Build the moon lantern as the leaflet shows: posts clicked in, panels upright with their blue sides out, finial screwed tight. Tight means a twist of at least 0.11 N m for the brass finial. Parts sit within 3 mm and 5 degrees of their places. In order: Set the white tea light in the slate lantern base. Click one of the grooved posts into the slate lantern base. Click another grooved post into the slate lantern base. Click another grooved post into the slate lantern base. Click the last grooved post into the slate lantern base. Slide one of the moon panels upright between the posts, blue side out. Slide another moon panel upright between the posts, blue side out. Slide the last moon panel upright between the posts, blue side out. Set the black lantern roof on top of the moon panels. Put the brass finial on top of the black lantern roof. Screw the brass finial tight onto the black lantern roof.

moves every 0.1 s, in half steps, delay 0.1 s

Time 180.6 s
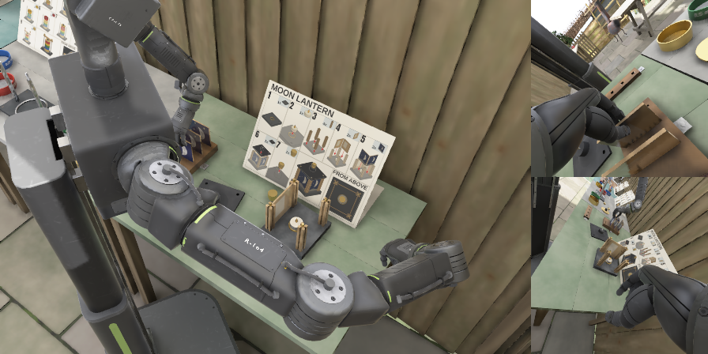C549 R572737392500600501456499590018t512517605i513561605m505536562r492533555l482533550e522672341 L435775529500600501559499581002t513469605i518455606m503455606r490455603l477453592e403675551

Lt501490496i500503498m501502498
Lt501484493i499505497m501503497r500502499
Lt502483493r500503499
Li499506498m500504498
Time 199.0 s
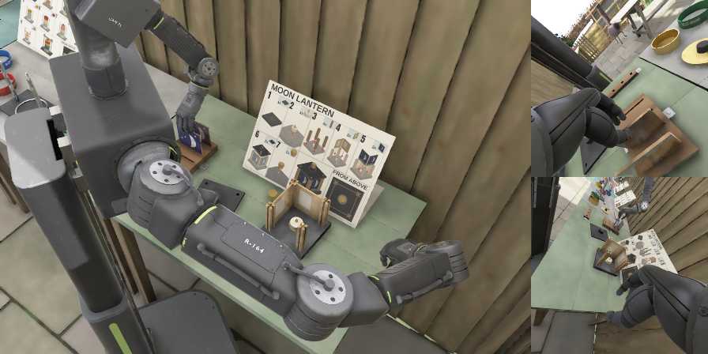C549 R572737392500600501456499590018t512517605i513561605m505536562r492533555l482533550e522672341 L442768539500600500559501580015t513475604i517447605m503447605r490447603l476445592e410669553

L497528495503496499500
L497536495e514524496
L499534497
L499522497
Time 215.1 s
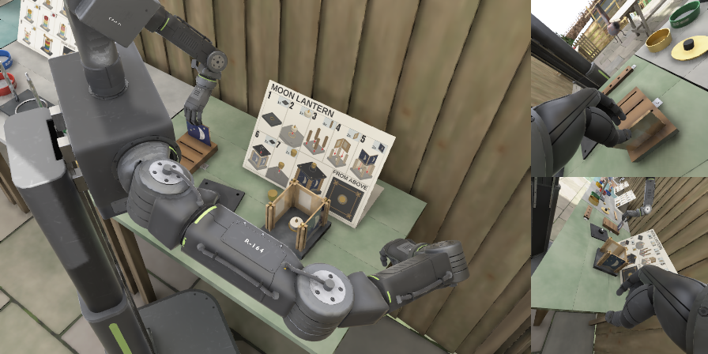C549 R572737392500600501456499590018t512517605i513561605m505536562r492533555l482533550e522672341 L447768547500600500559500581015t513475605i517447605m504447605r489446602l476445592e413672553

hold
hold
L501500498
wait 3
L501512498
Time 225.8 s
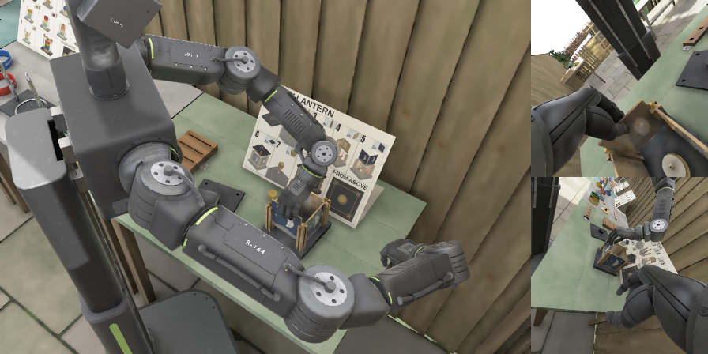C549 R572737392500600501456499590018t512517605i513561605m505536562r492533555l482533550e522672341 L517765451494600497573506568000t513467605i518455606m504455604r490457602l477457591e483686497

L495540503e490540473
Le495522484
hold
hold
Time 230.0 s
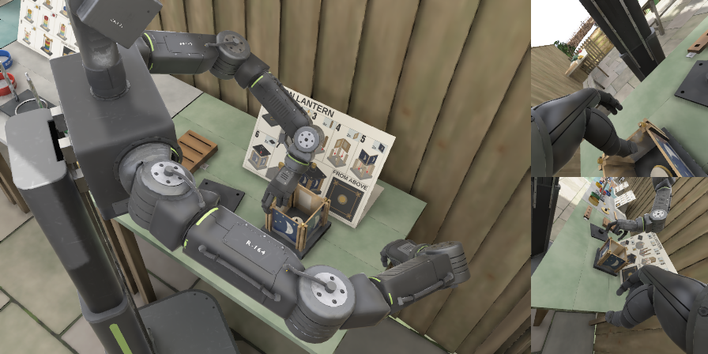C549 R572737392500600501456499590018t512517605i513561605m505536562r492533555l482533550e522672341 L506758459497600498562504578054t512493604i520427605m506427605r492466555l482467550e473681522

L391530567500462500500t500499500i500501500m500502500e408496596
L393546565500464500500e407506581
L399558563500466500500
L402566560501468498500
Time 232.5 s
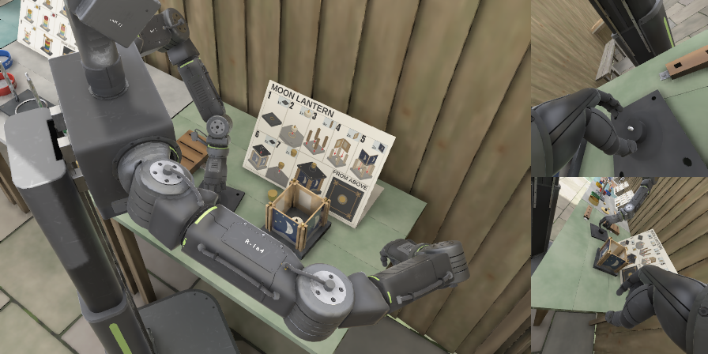C549 R572737392500600501456499590018t512517605i513561605m505536562r492533555l482533550e522672341 L464784486500600500515500599050t512492604i520429605m505430605r492466555l482467550e435686545

L496536499
L496546499
L498544499
L498528499
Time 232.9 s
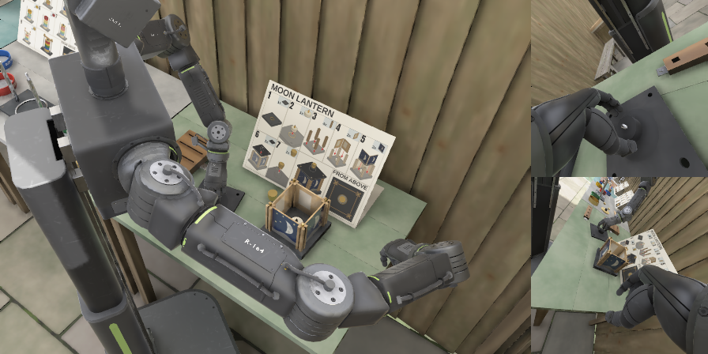C549 R572737392500600501456499590018t512517605i513561605m505536562r492533555l482533550e522672341 L464791485500600500515500599050t512492604i520429605m505430605r492466555l482467550e436691543

L497514501
hold
Lt500497500i500503500m500503500
Lt500495500i500505500m500505500
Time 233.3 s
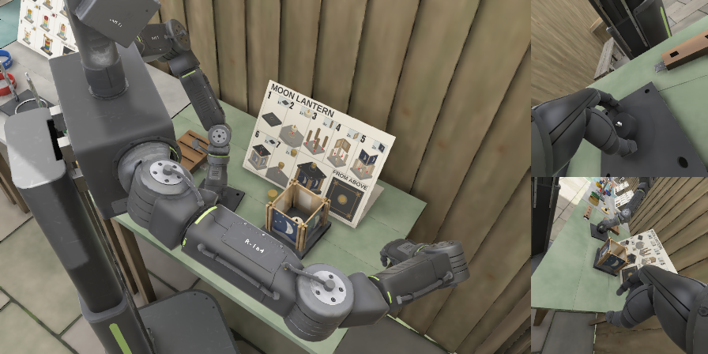C549 R572737392500600501456499590018t512517605i513561605m505536562r492533555l482533550e522672341 L464792486500600500515500599049t512492604i520429605m505430605r492466555l482467550e436693542

Li500505500
Lt500496500i500505500m500505500
Lt500496500i500505500m500505500
Lt500496500i500505500m500505500
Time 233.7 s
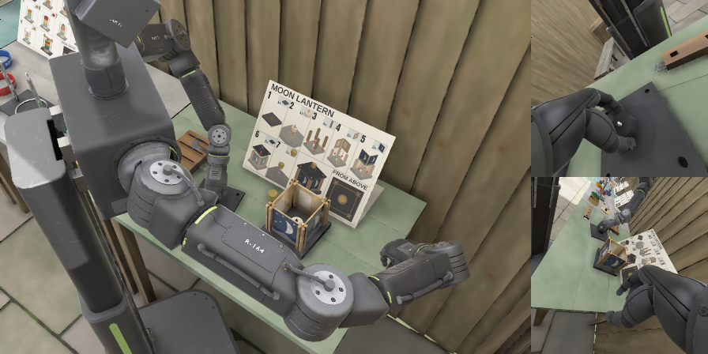C549 R572737392500600501456499590018t512517605i513561605m505536562r492533555l482533550e522672341 L464792486500600500515500599038t512487605i520436605m505437605r492466555l482467550e436693542

Lt500501500i500504500m500505500
Lt500499500i501500500m500501500
Lt501493499i500502500m500502499r500500499l500500499
Lt501486498i500503499m500503499r500500497l500500498
Lt501485497i499506499m500505498l501500498
Lt501487498l501500498
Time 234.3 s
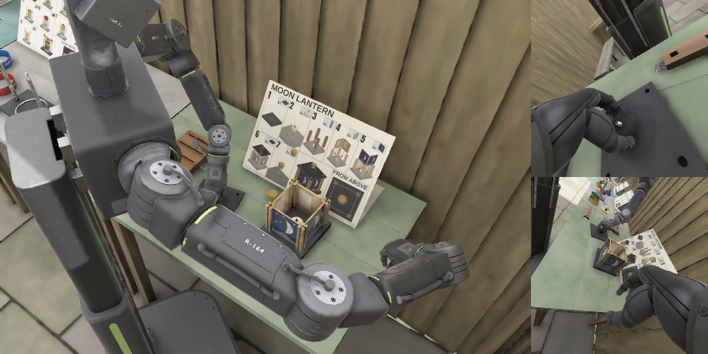C549 R572737392500600501456499590018t512517605i513561605m505536562r492533555l482533550e522672341 L464793486500600500515500599034t513485604i520438605m506438605r492466553l482467548e436693542

L498496499t501486498i499508499m499508498r500500498l501499498
L501480498t501487498r500500498
L503460497r500500498l500500498
L516432491500502500500e513456517
L529408484500504500500t501486497r500500498l500500498e521446518
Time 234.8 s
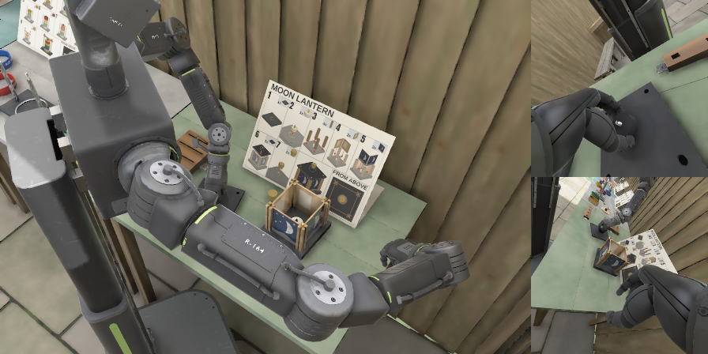C549 R572737392500600501456499590018t512517605i513561605m505536562r492533555l482533550e522672341 L464789485500600500515500599034t513485605i520439605m505439605r492466551l482466546e436689544

L542390476500506500500e528438516
L547380474500506500500e530438512
L553378469500506500500t500486497r500499498l500499498e533436509
L558380467500508500500e537444502
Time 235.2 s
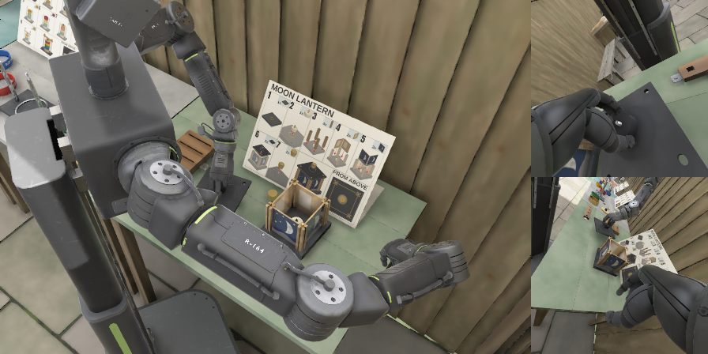C549 R572737392500600501456499590018t512517605i513561605m505536562r492533555l482533550e522672341 L472770482500600500518500598034t513485604i520439605m505439605r492466549l482466545e441678547

L568388462499510502500e552452490
L581402455499510502500e567462478
L596424448499512502500m501507498r500499499e582476462
L608446444498512499500e592492447
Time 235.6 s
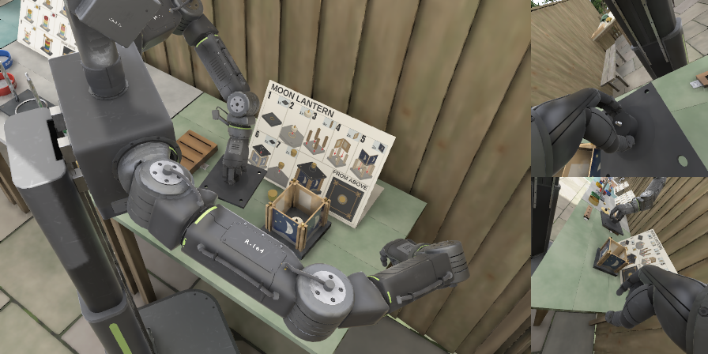C549 R572737392500600501456499590018t512517605i513561605m505536562r492533555l482533550e522672341 L484752475500600500523500597034t512485604i520439605m505439605r492465547l482465543e451671544

L616472438498514499500e600508428
L617494436498514499500e598520417
L617510434501514498500
L617518436501514498500
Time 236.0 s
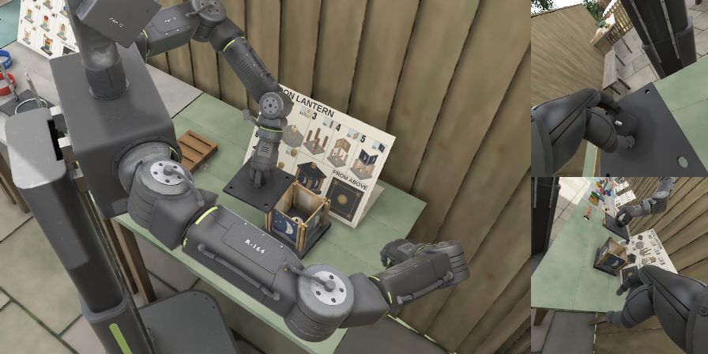C549 R572737392500600501456499590018t512517605i513561605m505536562r492533555l482533550e522672341 L504747464499600500531501595034t512485604i520439605m506439605r492465547l482465543e468673530

L611522440501514498500
L601524445499512497500
L575530458499508497500
L549532474501506496500
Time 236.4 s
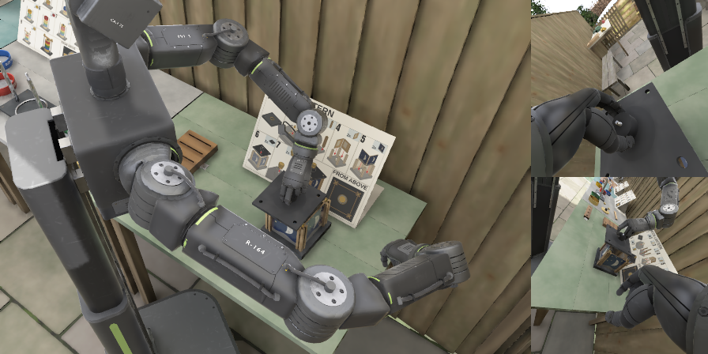C549 R573737392500600501456499590018t512517605i513561605m505536562r492533555l482533550e522672341 L523751454498600499539501592034t512485604i520439605m506439605r492465547l482465543e480680511

L523526489
hold
hold
hold
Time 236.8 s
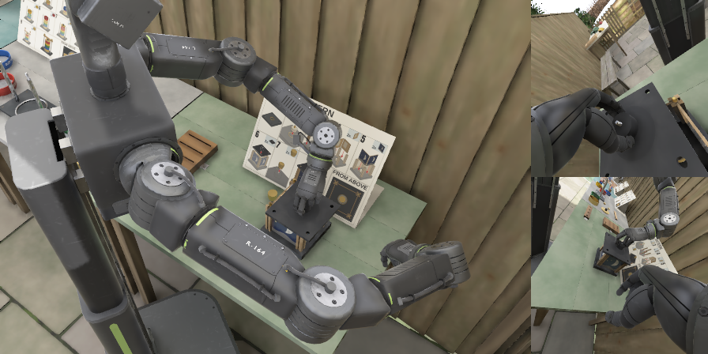C549 R572737392500600501456499590018t512517605i513561605m505536562r492533555l482533550e522672341 L528755451499600500541500591034t512485604i520439605m506439605r492465547l482465543e481683506

hold
hold
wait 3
L495496503
hold
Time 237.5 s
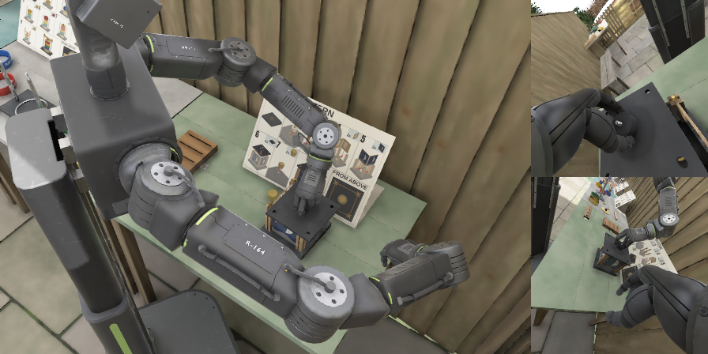C549 R572737392500600501456499590018t512517605i513561605m505536562r492533555l482533550e522672341 L528755451500600500541500591034t512485604i520439605m506439605r492465547l482465543e481683506

hold
hold
L492500523497500501500e497498508
L487504544497500503500e491498520
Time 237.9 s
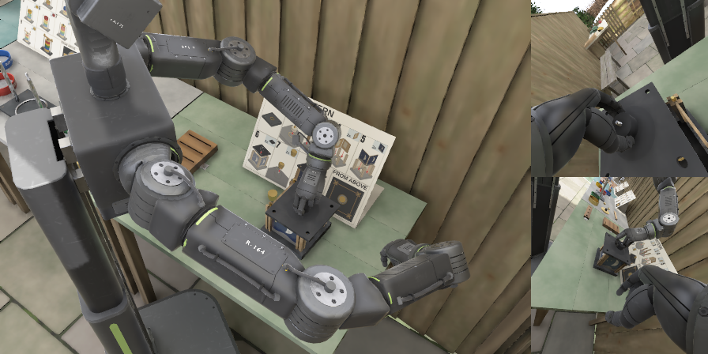C549 R572737392500600501456499590018t512517605i513561605m505536562r492533555l482533550e522672341 L528755452500600500541500591034t512485604i520439605m506439605r492465547l482465543e481682507

L484504560
L483504556
L487504538
L492506518
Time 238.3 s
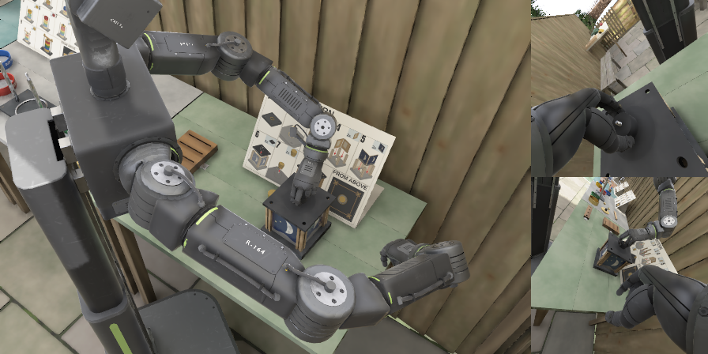C549 R572737392500600501456499590018t512517605i513561605m505536562r492533555l482533550e522672341 L526757461498600499541502591034t512485604i520439605m506439605r492465547l482465543e478682512

L496508505
L497510501t502486498m499507498r499499500
L497512501
L497512501
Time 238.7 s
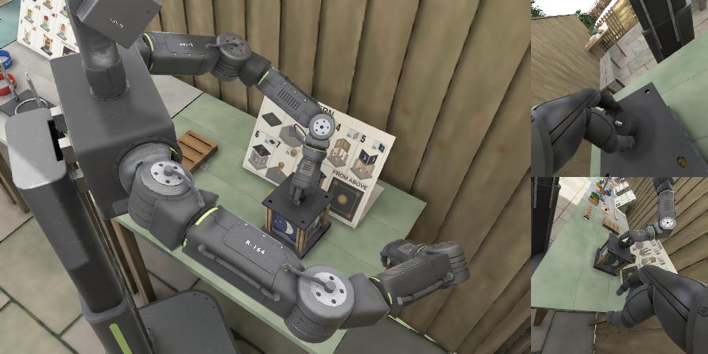C549 R572737392500600501456499590018t512517605i513561605m505536562r492533555l482533550e522672341 L526759462498600499541502591034t513485604i520439605m505439605r491464547l482465543e478684512

L497510501
L496508501
hold
hold
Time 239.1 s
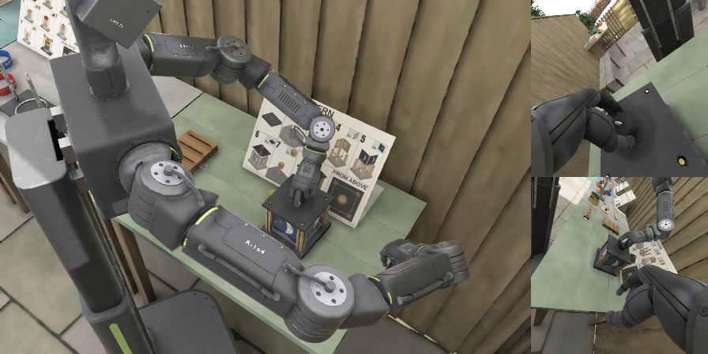C549 R572737392500600501456499590018t512517605i513561605m505536562r492533555l482533550e522672341 L526760462498600499541502591034t513485604i520439605m505439605r491464547l482465543e478685511

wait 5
Lt500493499i500503499m500503499
Lt500499500i500501500m500501500
Lt500501500i500499500m500499500
Lt500502500i500498500m500498500
Lt500502500i500497500m500498500
Lt500502500i500497500m500497500
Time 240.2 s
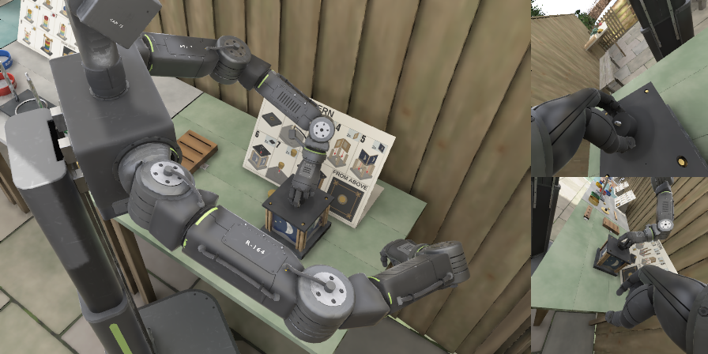C549 R572737392500600501456499590018t512517605i513561605m505536562r492533555l482533550e522672341 L526760462498600499541502591038t512488605i520437605m505437605r491464547l482465543e478685511

Lt500503500i500495500m500495500r500501503l500501503
hold
Lt500501500r500502506l501501505
Lr500500503l501501503
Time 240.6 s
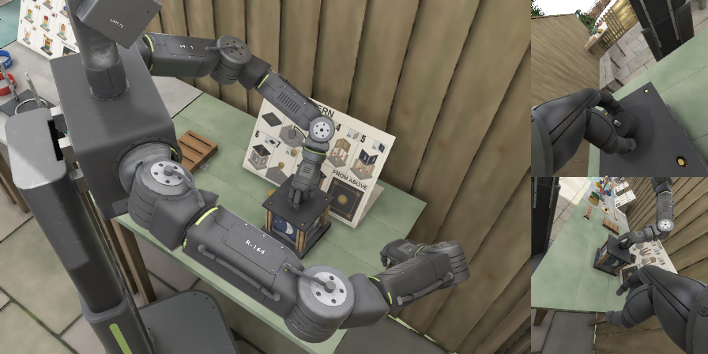C549 R572737392500600501456499590018t512517605i513561605m505536562r492533555l482533550e522672341 L526760462498600499541502591045t512490605i520432605m505432605r491465550l481466545e478685511

L497490501t500502500i500498500m500497500r500500503l500500502
L497472501i500498500l500500501
L494446500500496500500t500497500i500501500m500501500r500501503l500501502
L485420499500494500500t501492500i499504500m500505500r500501501l501501501e495448540
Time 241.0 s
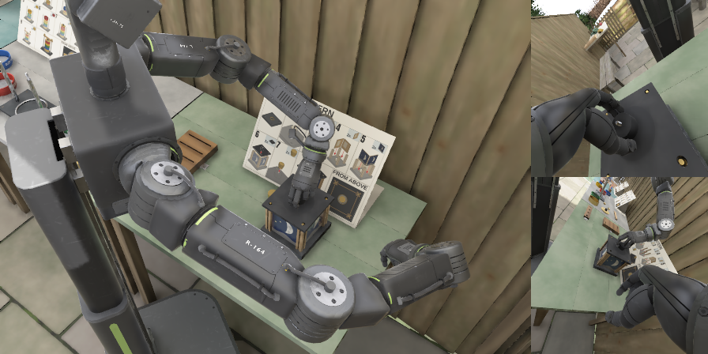C549 R572737392500600501456499590018t512517605i513561605m505536562r492533555l482533550e522672341 L526758462498600499541502591049t512492605i520430605m505430605r491465553l482467548e478683513

L467414497500484500500t500496500i500504500r500501502l501500501
L442428495500472500500t500496500i500503500m500502500
L427450496500462500500t500501500i500501500
L425468502500456500500
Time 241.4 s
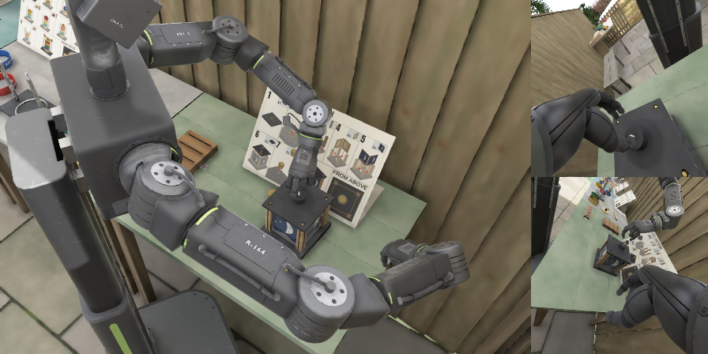C549 R572737392500600501456499590018t512517605i513561605m505536562r492533555l482533550e522672341 L520745461499600500530501595039t513486605i520434605m505434605r491467555l482467550e473673525

L436480508497454501500e449466563
L447488514497454501500
L458492519497454501500
L464496524500454500500
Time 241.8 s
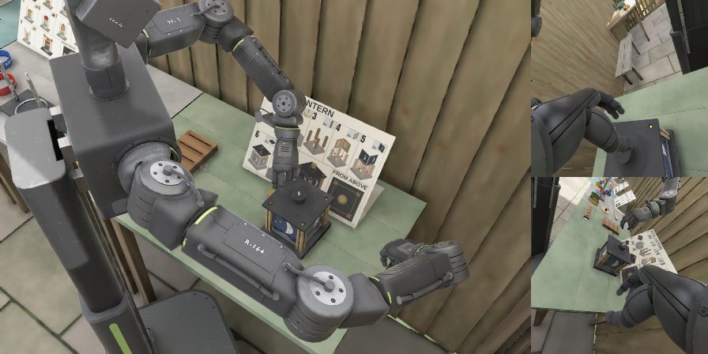C549 R572737392500600501456499590018t512517605i513561605m505536562r492533555l482533550e522672341 L510742463499600499503501600040t513487605i520434605m505434605r491467556l482467550e465667535

L470496528500454500500
L473498529500454500500e470466526
L475498530498454499500e471464524
L477498530498454499500e466474525
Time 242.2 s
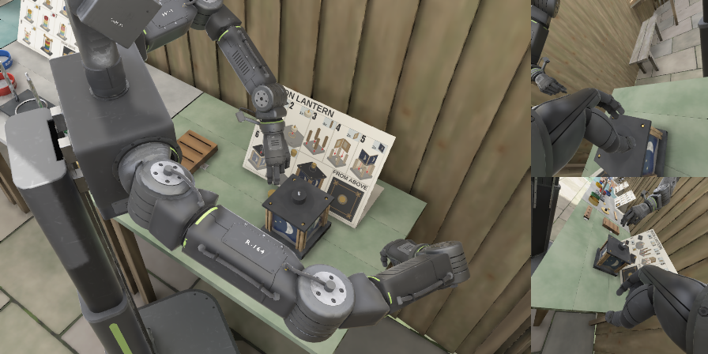C549 R572737392500600501456499590018t512517605i513561605m505536562r492533555l482533550e522672341 L505742468500600500476500597040t513487605i520434605m505434605r491467556l482467550e459661540

L478500533500454500500e460496524
L480504533499454502500e451520528
L484514535500454500500e447536526
L487526538500454500500
